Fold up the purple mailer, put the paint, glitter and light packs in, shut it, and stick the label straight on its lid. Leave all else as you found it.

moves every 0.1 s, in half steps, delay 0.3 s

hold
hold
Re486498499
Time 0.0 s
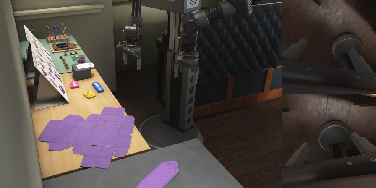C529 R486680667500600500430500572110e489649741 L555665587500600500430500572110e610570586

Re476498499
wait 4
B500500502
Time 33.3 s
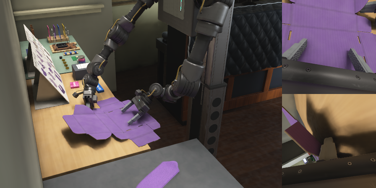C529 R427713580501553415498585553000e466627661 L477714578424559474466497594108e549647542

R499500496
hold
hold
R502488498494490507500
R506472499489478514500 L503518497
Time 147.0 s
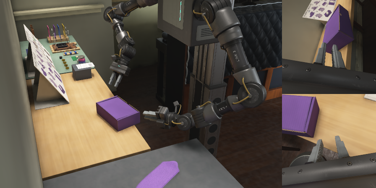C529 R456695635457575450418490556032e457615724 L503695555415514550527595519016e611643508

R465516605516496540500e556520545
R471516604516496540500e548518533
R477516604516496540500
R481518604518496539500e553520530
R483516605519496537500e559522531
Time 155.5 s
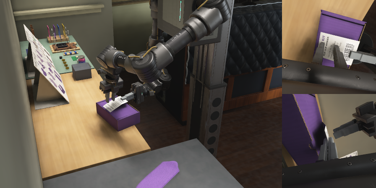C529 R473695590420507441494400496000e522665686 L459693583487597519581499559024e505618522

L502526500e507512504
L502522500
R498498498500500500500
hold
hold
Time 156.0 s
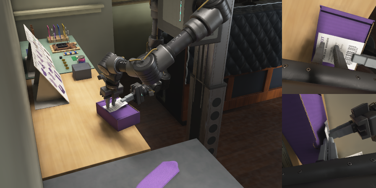C529 R473697590421515441488401491000e521665687 L458699583486597520581499559024e506621523

R500492500506500491514
R502488500514500481500
R502488502520500474500e483498513
R503494503520500474500 L500514500
R507500506518500475500
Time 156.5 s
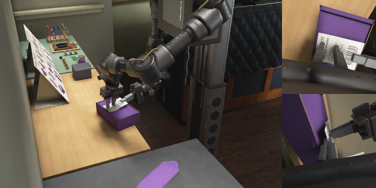C529 R473696589422523442481403486005e521665688 L459700583487597520581499559024e506621524

R510500508513500480500
R519500516508500490500
R530496523
R544488532
R549482537 L502512500
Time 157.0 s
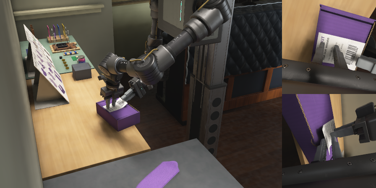C529 R475695591428543446465410475014e519665689 L459700583486597519581500559024e506621524

R535486528 L503496503
R514494511 L510480508502500498506
L528470522
L548474535500500500500e498494498
L558492542e495494503
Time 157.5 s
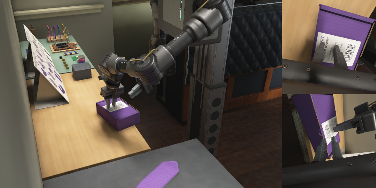C529 R484692598428544447465410474014e527664695 L459699583486597519581500559024e506621523

R502500502 L551506538e499502506
L530520523e505512507
L512528509
L500528498
L500522498
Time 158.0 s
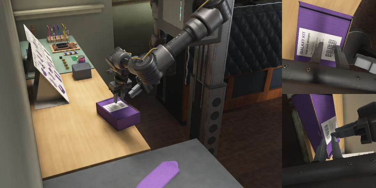C529 R484692598428544447465410474014e527664695 L470697591486597519581500559030e506621523

L500512498
hold
hold
hold
hold
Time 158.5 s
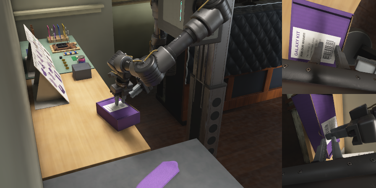C529 R484692598428544447465410474014e527664695 L470700591485597519581501559030e507623524

hold
R509484524500500498540 L502482500
R521466552500500498540e534490550 L504454499500500498530e482466488
R530456570500500500540e547484568 L521432490e476440468
R531456566500500502540e551480565 L547432480e479428454
R519470543500500502529e534486542 L563438473e484426449
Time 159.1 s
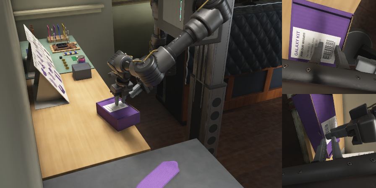C529 R485692599428544447465410474014e527664696 L471700591486597519581500559030e507623524

L564440469e486420454
L562442471e484416460
L559444472e489424465
L541464482e495454478
hold
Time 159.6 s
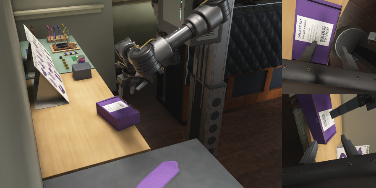C529 R490684612428544447465410473060e536661708 L481684587485597519581501559060e503607515

hold
hold
hold
hold
hold
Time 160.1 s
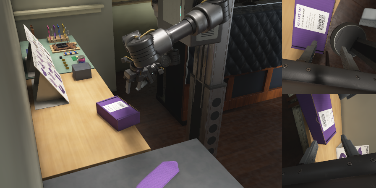C529 R490684611428544447465410474060e536661708 L489677583486597519581500559060e501597510

hold
hold
hold
hold
hold
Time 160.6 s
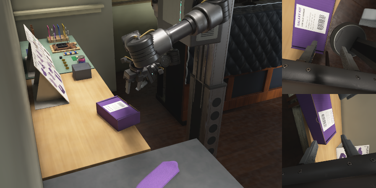C529 R490684611428544447465410473060e536661708 L489677583486597519581500559060e501597510

hold
hold
hold
hold
hold
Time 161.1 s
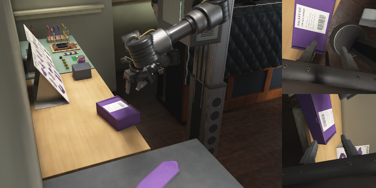C529 R490684611428544447465410473060e536661708 L489677583486597519581500559060e501597510

hold
hold
hold
hold
hold
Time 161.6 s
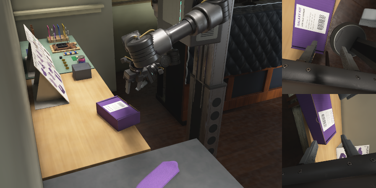C529 R490684611428544447465410473060e536661708 L489677583486597519581500559060e501597510

done
